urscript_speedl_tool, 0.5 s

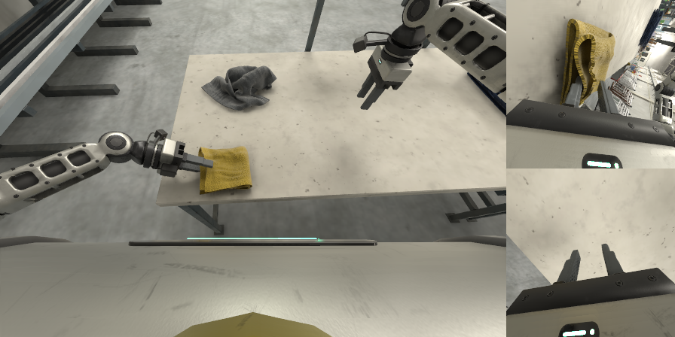R 328 343 414, 0 100 0, 9 0 100, 41. L -136 431 235, 85 52 4, 52 -85 3, 29. Base. Head 0 62. Camera 1275, 0 88 47, 100 0 0

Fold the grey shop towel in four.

speedl(in_tool([0.000, 0.000, 0.000, 0.00, 0.00, 0.00]), a=5) # right
rq_move(160) # right
speedl(in_tool([-0.001, -0.034, -0.053, 0.05, -0.01, 0.01]), a=5) # left
rq_move(189) # left
set_base([0.000, 0.000, 0.000])
set_head([0.00, 0.00])
